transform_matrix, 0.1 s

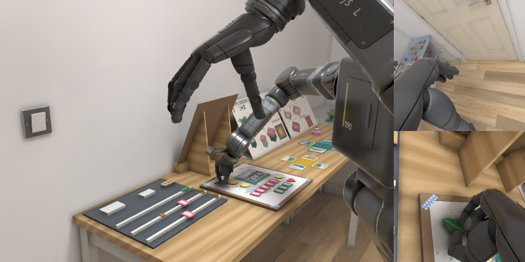R 311 -553 19, 0 1 -100, 27 -96 -1, 7, tips 18 31 106, 18 62 109, 6 45 63, -10 42 56, -22 41 51. L 418 284 495, 0 0 -100, -100 0 0, 96, tips 15 12 123, 21 -106 124, 4 -106 125, -13 -107 122, -28 -104 102. Base. Camera 473 798 609, -4 -96 -27, -100 4 0
right matrix: 0.963 0.269 0.000 0.311 0.269 -0.963 0.006 -0.553 0.002 -0.006 -1.000 0.019; gripper: 0.007; thumb: 0.018 0.031 0.106; index: 0.018 0.062 0.109; middle: 0.006 0.045 0.063; ring: -0.010 0.042 0.056; little: -0.022 0.041 0.051
left matrix: 0.000 -1.000 0.001 0.418 -1.000 0.000 0.000 0.284 0.000 -0.001 -1.000 0.495; gripper: 0.096; thumb: 0.015 0.012 0.123; index: 0.021 -0.106 0.124; middle: 0.004 -0.106 0.125; ring: -0.013 -0.107 0.122; little: -0.028 -0.104 0.102
base: 0.000 0.000 0.000

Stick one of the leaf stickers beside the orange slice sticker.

right matrix: 0.952 0.306 0.000 0.309 0.306 -0.952 0.007 -0.553 0.002 -0.006 -1.000 0.008; gripper: 0.000; thumb: 0.018 0.034 0.104; index: 0.019 0.055 0.105
left matrix: 0.000 -1.000 -0.001 0.418 -1.000 0.000 -0.001 0.284 0.001 0.001 -1.000 0.495
